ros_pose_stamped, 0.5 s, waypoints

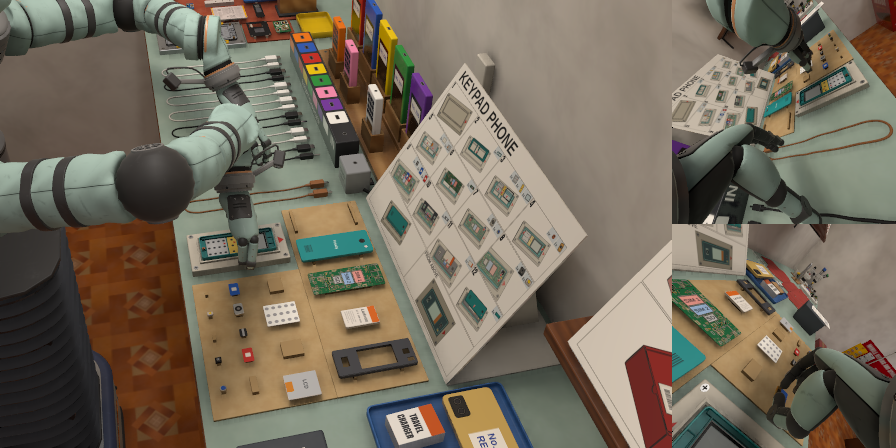R 512 -222 43, -1 -5 -100, -7 -100 5, 2, tips 15 28 90, 15 49 92, 5 37 58. L 546 36 72, 0 0 -100, -57 82 0, 81, tips 13 10 103, 18 -89 104, 3 -90 105. Base. Camera 396 -1106 922, 21 71 -67, 97 -25 4
right_pose: {position: {x: 0.5123, y: -0.2219, z: 0.0431}, orientation: {x: 0.999, y: -0.033, z: -0.005, w: 0.026}}
right_gripper: {position: 0.0022}
right_thumb: {thumb_x: 0.0148, thumb_y: 0.0280, thumb_z: 0.0901}
right_index: {index_x: 0.0152, index_y: 0.0491, index_z: 0.0916}
right_middle: {middle_x: 0.0053, middle_y: 0.0366, middle_z: 0.0576}
left_pose: {position: {x: 0.5458, y: 0.0359, z: 0.0719}, orientation: {x: -0.298, y: 0.955, z: 0.000, w: 0.001}}
left_gripper: {position: 0.0806}
left_thumb: {thumb_x: 0.0127, thumb_y: 0.0103, thumb_z: 0.1033}
left_index: {index_x: 0.0178, index_y: -0.0890, index_z: 0.1043}
left_middle: {middle_x: 0.0035, middle_y: -0.0895, middle_z: 0.1052}
base: {forward: 0.0000, left: 0.0000, turn_left: 0.000}

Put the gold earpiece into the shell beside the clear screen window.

right_pose: {position: {x: 0.5560, y: -0.1532, z: 0.0251}, orientation: {x: 0.999, y: -0.028, z: 0.000, w: 0.023}}
right_gripper: {position: 0.0000}
right_thumb: {thumb_x: 0.0154, thumb_y: 0.0309, thumb_z: 0.0890}
right_index: {index_x: 0.0154, index_y: 0.0464, index_z: 0.0904}
right_middle: {middle_x: 0.0053, middle_y: 0.0366, middle_z: 0.0575}
left_pose: {position: {x: 0.5459, y: 0.0366, z: 0.0718}, orientation: {x: -0.298, y: 0.955, z: 0.000, w: 0.000}}
base: {forward: -0.0001, left: -0.0001, turn_left: 0.000}
